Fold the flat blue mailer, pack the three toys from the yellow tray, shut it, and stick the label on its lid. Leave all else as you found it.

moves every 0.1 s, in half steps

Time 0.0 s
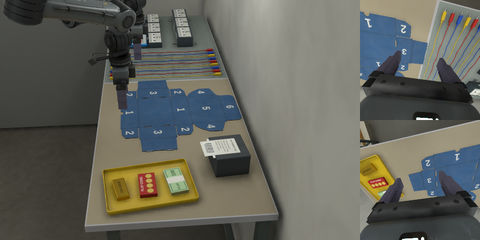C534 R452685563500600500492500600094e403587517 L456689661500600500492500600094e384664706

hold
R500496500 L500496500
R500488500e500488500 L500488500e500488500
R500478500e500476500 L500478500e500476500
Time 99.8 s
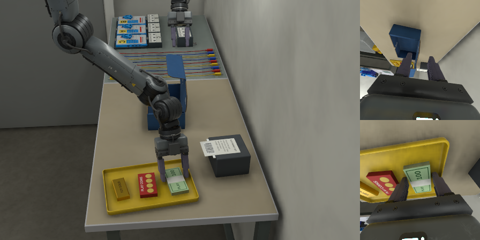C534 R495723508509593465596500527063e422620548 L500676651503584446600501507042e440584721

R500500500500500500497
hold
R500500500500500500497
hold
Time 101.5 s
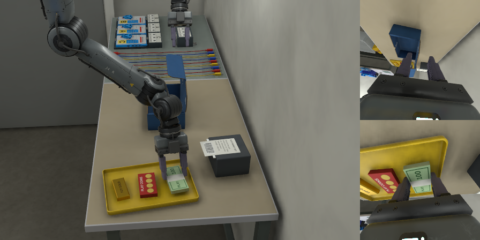C534 R495719508509593465596500527054e419620544 L500676650503584445600501507042e440584721

R493416531500490500500
R486424556500470500500
R481446582500454500500
R477470597500444500500
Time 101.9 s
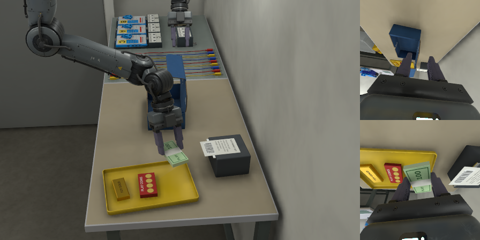C534 R491705523518593469586500550054e403620543 L500676651503584445600501507042e440584721

R478488606500438500500
R478496606500438500500
R476498605500440500500e459490481
R477500608500440500500e468490477
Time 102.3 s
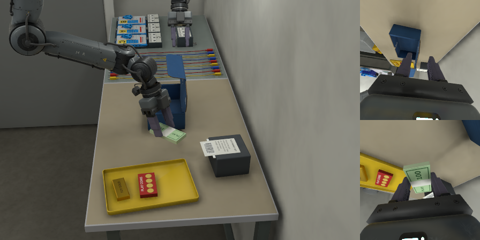C534 R486704546530593480554500584054e391618541 L500676651503584446600501507042e440584721

R479500608500438500500
R483498611500438500500
R487500610500440500500
R491500611502440500500
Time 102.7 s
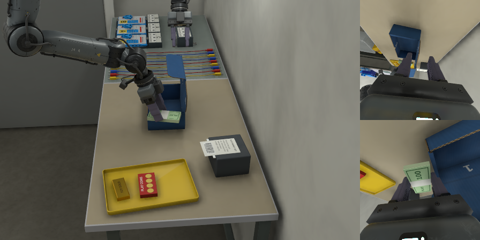C534 R482704571536593496510501600054e389617537 L500676651503584446600501507042e440584721

R493500611502450500500
R496500607
R498500608
R500500608500500500500
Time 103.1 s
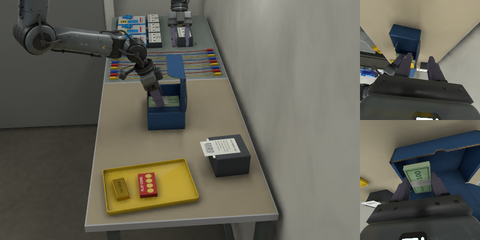C534 R481704595536593502493500600054e395618544 L500676651503584446600501507042e440584721

R498500606
R496500605
R496500585
R499498543
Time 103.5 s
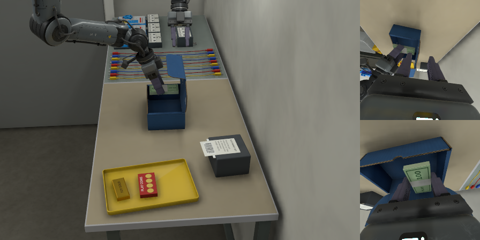C534 R481704614536593502493501600054e403618558 L500676651503584446600501507042e440584721

hold
hold
hold
R500500500502500498500e505504487
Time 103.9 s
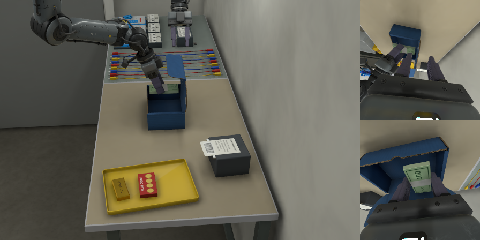C534 R481704615536593502493500600054e404618559 L500676651503584446600501507042e440584721

Re518508471
Re530508463
R502500500e535508462
R502516500e529504478
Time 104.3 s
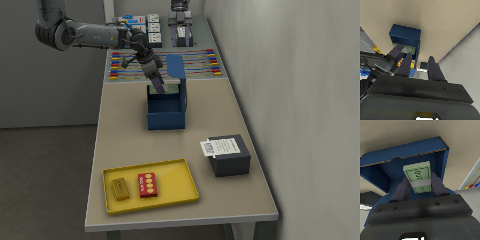C534 R481704615537593503493500600054e409620552 L500676650503584446600501507042e440584721

R502548498e521500507
R504572501e519498528
R502580502e528496532
R502566500e531496529
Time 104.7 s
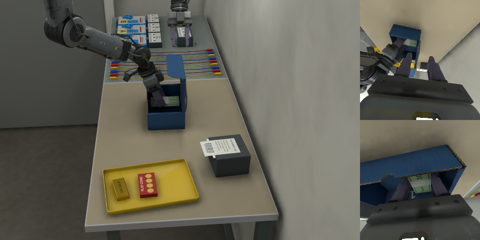C534 R482720615537593502493500600054e414619556 L500676651503584446600501507042e440584721

R502540500e520496521
R500518502500500502513
hold
hold
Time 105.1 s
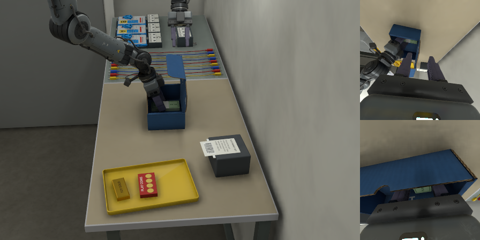C534 R482723615536593502493500600054e417618559 L500676651503584446600501507042e440584721

hold
hold
hold
hold
hold
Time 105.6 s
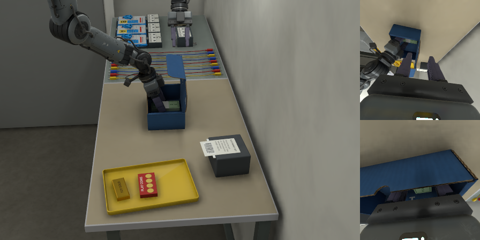C534 R482724615536593502493500600067e417618559 L500676650503584446600501507042e440584721

R488452498
R477404493
R472398478
R480414457
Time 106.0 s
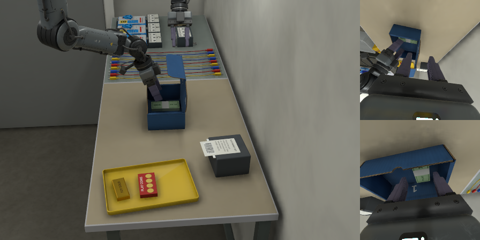C534 R478708613536593502493500600067e410620549 L499676650503584445600501507042e440584721

R493448425
R502484396500502500500e467494413
R505500378500512500500e466490421
R508502377500526500500
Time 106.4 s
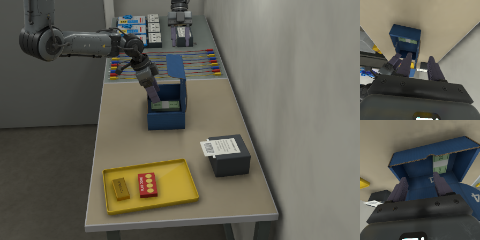C534 R478701592536593501497500600067e402619531 L500676650503584445600501507042e440584721

R507502381500542500500
R507502379498554500500
R505502378498560500500
R503502378498562500500
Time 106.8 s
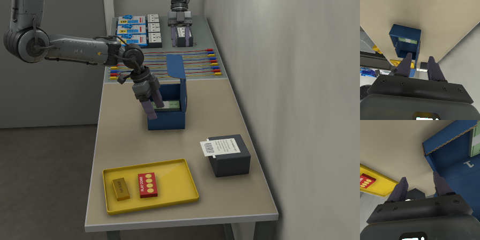C534 R479701569534593490529500596067e395617526 L500676651503584445600501507042e440584721

R501502380500560500500
R497502379500560500500e482496498
R491504379498560500500
R488504381498560500500
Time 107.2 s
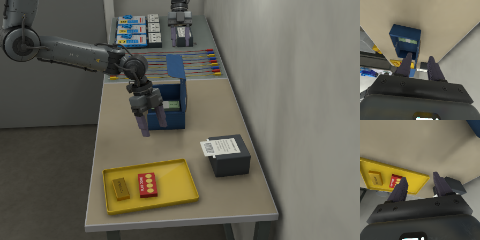C534 R479702538525593474573500568067e390616526 L500676650503584445600501507042e440584721

R486504383500560500500
R486504381500558500500
R486504381498558500500
R488502393498556500500
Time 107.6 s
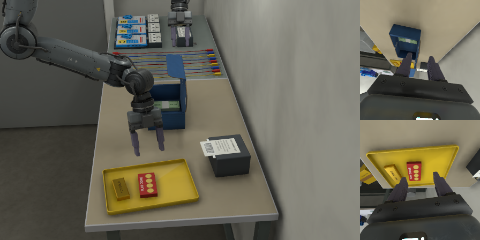C534 R476703515512593466594500534067e390616531 L500676651503584446600501507042e440584721

R493502437500534500500
R498500479
hold
R502500500498500500500
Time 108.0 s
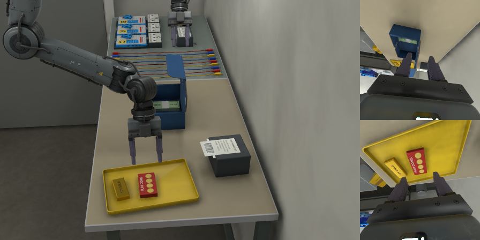C534 R474703504505593465599500513067e392617532 L500676651503584446600501507042e440584721

hold
hold
hold
hold
R500530502500500500507
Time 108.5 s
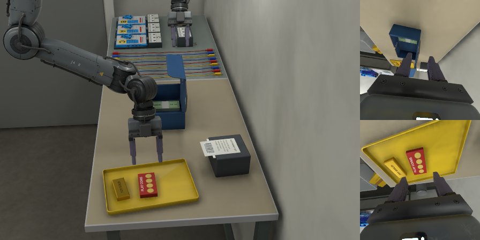C534 R474703504505593464599500513067e392617532 L500676651503584446600501507042e440584721

R497562503500498500500e519506514
R497572505
R500568500
R500556502
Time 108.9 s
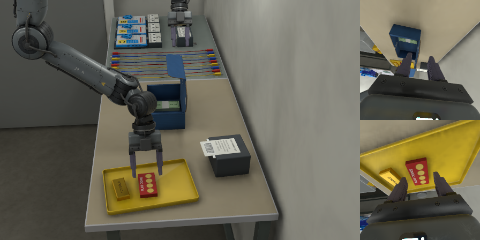C534 R474716504505593464599500514068e398619536 L500676651503584446600501507042e440584721

R500538502500500500497
R500520500
hold
hold
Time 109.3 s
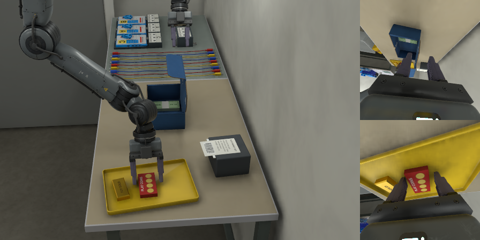C534 R474723504505593464599500514070e401619537 L500676651503584446600501507042e440584721

R500498500500500500497
hold
R500500500500500500497
hold
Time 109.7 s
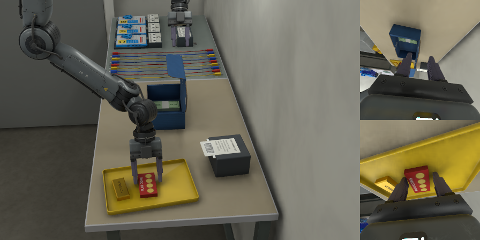C534 R474723504505593464599500514064e401619537 L500676651503584446600501507042e440584721

R500500500500500500497
hold
R500500500500500500497
hold
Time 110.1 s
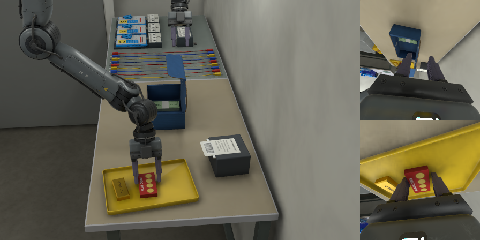C534 R474723504505593464599500514058e401619537 L500676651503584446600501507042e440584721

R500500500500500500497
hold
R500500500500500500497
hold
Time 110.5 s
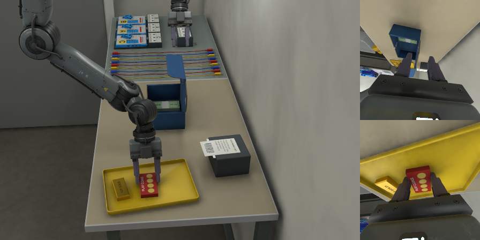C534 R474723504505593464599500514052e401619537 L500676651503584446600501507042e440584721

R500500500500500500497
hold
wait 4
R502464502
R502430509500496500500
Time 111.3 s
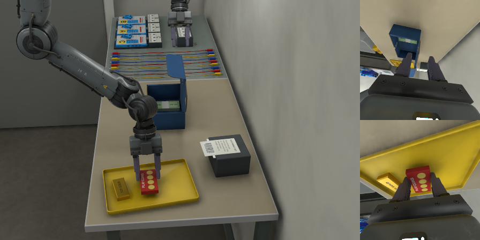C534 R475718505505593464599500514051e399619537 L500676651503584446600501507042e440584721

R503426525500482500500
R505436544500466500500
R509452563500450500500e458484465
R512470576500442500500e469486463
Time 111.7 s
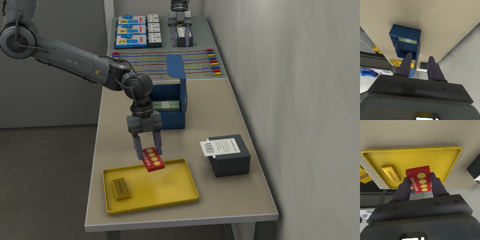C534 R476705516516593467590500543051e389616531 L500676651503584446600501507042e440584721

R513486583500440500500e482490470
R512496586500440500500
R512498586500438500500
R512498586500438500500
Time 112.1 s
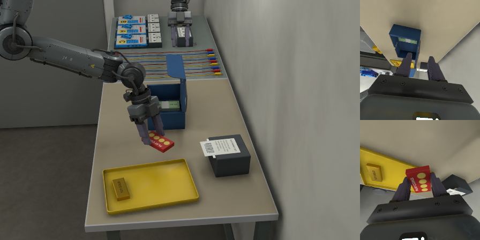C534 R479704533528593476566500575051e386614525 L500676651503584446600501507042e440584721

R512498586502440500500
R512498586502440500500
R510500588500440500500
R508500588500442500500
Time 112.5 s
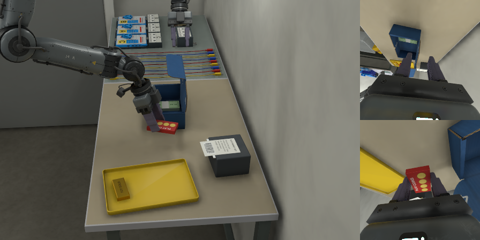C534 R481704555536593493519501598051e389614521 L500676650503584446600501507042e440584721

R506500587500448500500
R507498585502458500500
R503500584502476500500e532510515
R501500584
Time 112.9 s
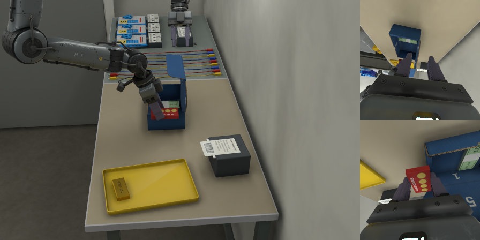C534 R482704573536593502493500600051e395616522 L500676650503584446600501507042e440584721

R501500584
R501500584500500500500
R501500582
R500500576
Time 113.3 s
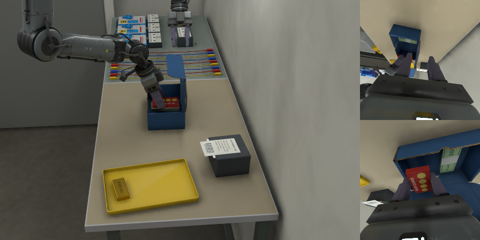C534 R482704592536593502493500600051e402619532 L500676651503584446600501507042e440584721

R500500547
hold
R500500498
hold
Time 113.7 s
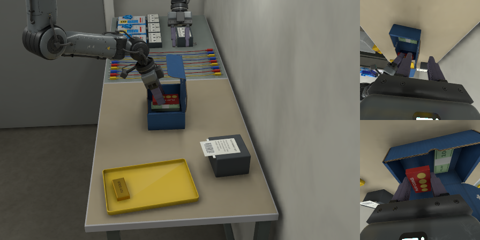C534 R482704596536593502493500600051e404620536 L500676650503584445600501507042e440584721

hold
hold
R500534498
R502570498
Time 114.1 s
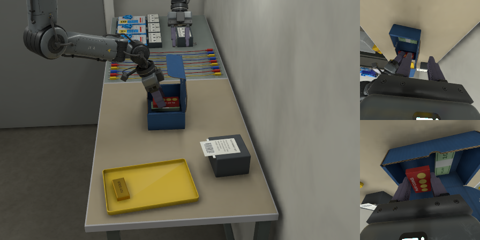C534 R482709595536593502493500600051e405620537 L500676650503584446600501507042e440584721

R504582501
R504574501
R502550498
R500526500500500500513
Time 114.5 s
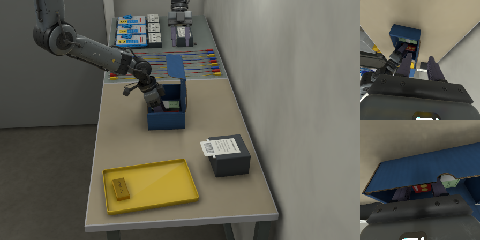C534 R483723595536593502493500600051e409620545 L500676651503584446600501507042e440584721

hold
hold
R500500500
hold
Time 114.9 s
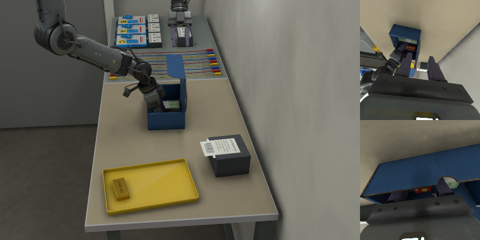C534 R483724596536593502493500600064e410620545 L500676651503584446600501507042e440584721

hold
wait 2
R489452504
R476404505e457498450
R474396486
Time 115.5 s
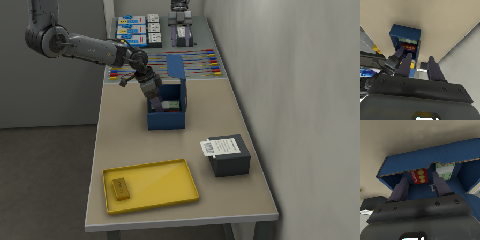C534 R480710596536593503493500600064e405620540 L500676651503584445600501507042e440584721

R484414460500500500497
R498452422
R511486392500504500500
R514500376500522500500
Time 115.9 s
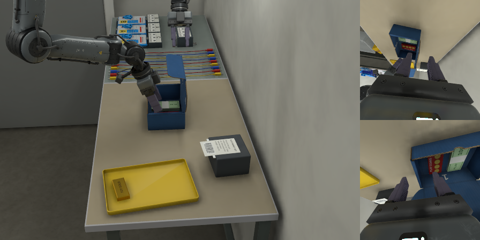C534 R480701577536593501496500600063e397617526 L500676650503584445600501507042e440584721

R510502375500542500500
R490504381500554500497
R472504382498558500500e456484487
R457504383498558500500e453482488
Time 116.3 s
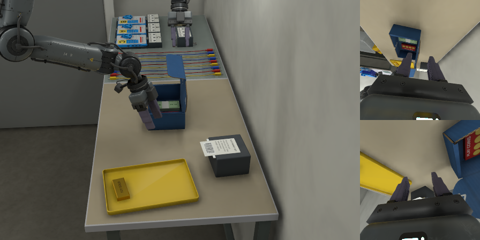C534 R477702551534593487536500593058e387614522 L500676651503584445600501507042e440584721

R451502385498560500500e449480497
R446504388500560500500e450482506
R446504390500560500500
R444502388498560500497
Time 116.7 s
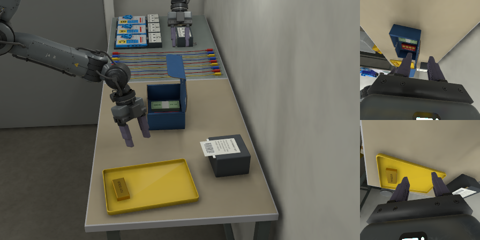C534 R465703525524593473574500567058e376610523 L500676650503584445600501507042e440584721

R444502390498558500500
R444504388500558500500
R448502397500556500500
R468502438500534502500
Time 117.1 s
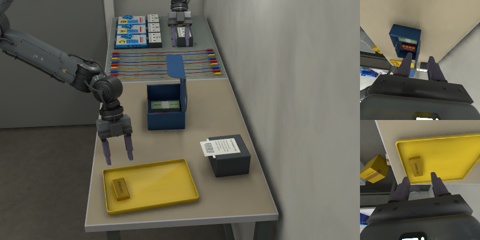C534 R453703503511593466595500531055e370608530 L500676650503584445600501507042e440584721

R490502481
hold
R500498500498500500500
hold
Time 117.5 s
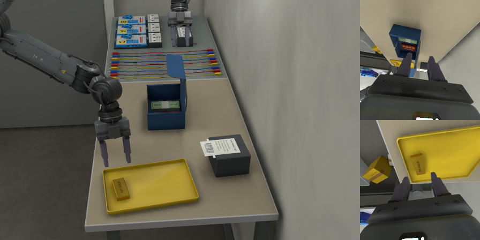C534 R453703502510593465596500529055e370608530 L500676651503584446600501507042e440584721

R502500502
hold
hold
hold
R505530495500498500503
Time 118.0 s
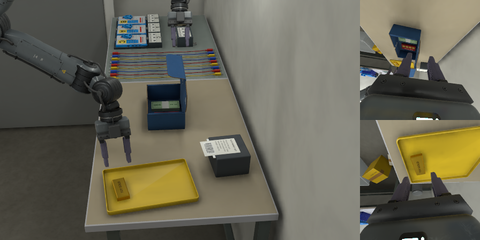C534 R453703502511593465596500529055e370608530 L500676651503584446600501507042e440584721

R508562490e530516502
R508572491500498500500e536518502
R504568493500498500500e536518504
R500556498
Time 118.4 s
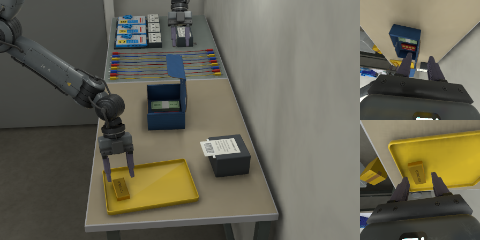C534 R454718500511593465595500531058e378612531 L500676650503584446600501507042e440584721

R500540500500498500497
R502520500
hold
hold
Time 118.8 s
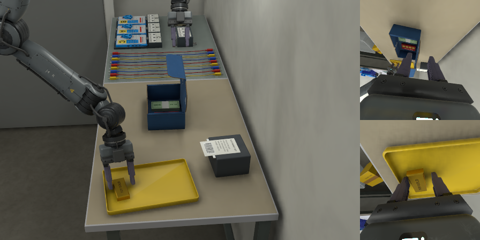C534 R454723500511593465595500532056e381614531 L500676651503584446600501507042e440584721

R500500500502500500497
hold
R500498500500500500497
hold
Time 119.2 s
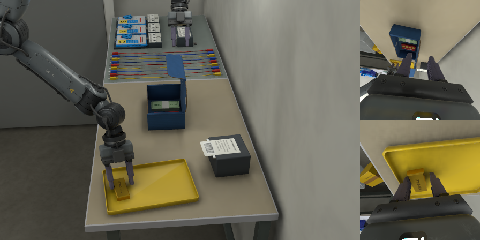C534 R454723500511593466595500532050e381614531 L500676651503584446600501507042e440584721

R498500500500500500497
hold
R500500500500502500497
hold
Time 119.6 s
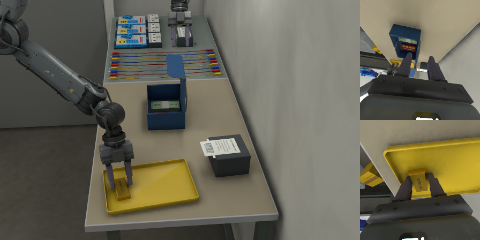C534 R454723500511593466595500531044e381614532 L500676650503584446600501507042e440584721

R500500500500500500497
R500500500
R500500500500500500497
hold
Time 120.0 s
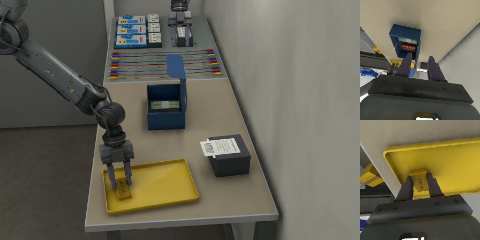C534 R454723500511593466595500531038e381614532 L500676651503584446600501507042e440584721

R500500500500500500497
hold
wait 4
R504452509
R512408523500496500500
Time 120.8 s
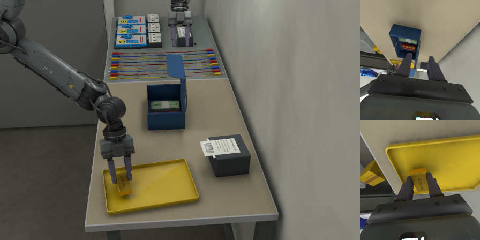C534 R455719501511593466595500531037e379613532 L500676651503584446600501507042e440584721

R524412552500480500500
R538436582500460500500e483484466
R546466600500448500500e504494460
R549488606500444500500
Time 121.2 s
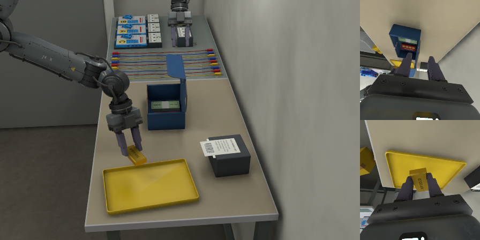C534 R463704520521593471580500559037e374609526 L500676650503584445600501507042e440584721

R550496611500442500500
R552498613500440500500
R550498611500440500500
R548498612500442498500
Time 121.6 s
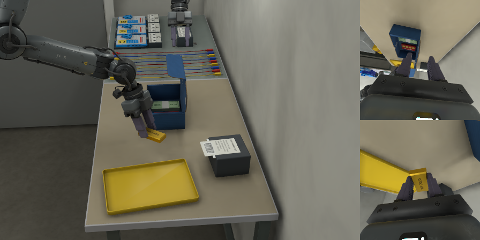C534 R473704542531593481551501586037e383612522 L500676651503584446600501507042e440584721

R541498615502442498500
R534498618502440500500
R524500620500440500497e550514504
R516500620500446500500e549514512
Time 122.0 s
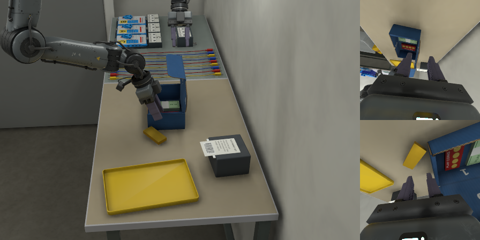C534 R481704571537593498502501600035e394616523 L500676650503584446600501507042e440584721

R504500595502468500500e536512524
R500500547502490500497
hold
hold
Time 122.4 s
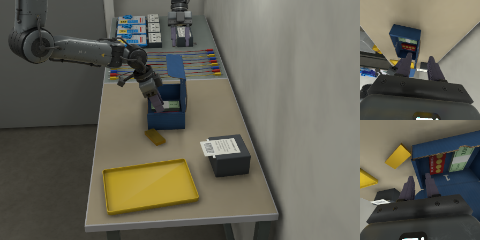C534 R482704580536593502493500600030e398617526 L500676650503584445600501507042e440584721

hold
hold
R499500494500474500530
R497498485500448500500
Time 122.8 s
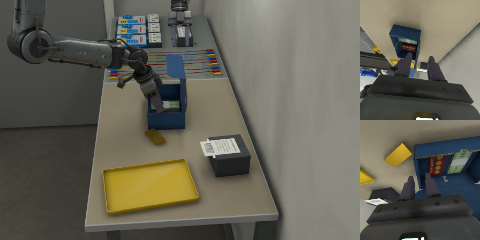C534 R482704580536593505485500599030e398617524 L500676651503584446600501507042e440584721

R496498479500440500500
R496500481500440500500
R495498483500440500500
R496498481500440500500
